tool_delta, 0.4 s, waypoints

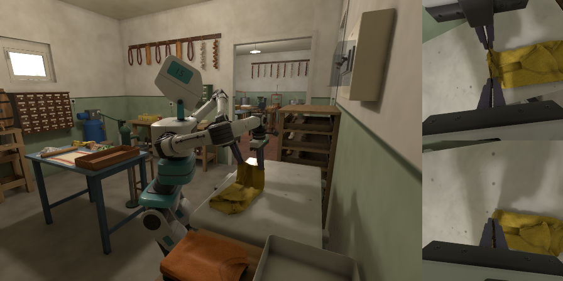R 260 404 1029, 12 99 10, -60 16 -79, 5. L 163 399 1104, 41 90 -13, -59 15 -79, 4. Base. Camera 1388, 0 24 97, 100 1 0

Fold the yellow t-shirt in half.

R501541478507500500502 L509542480507500503502 B500500500
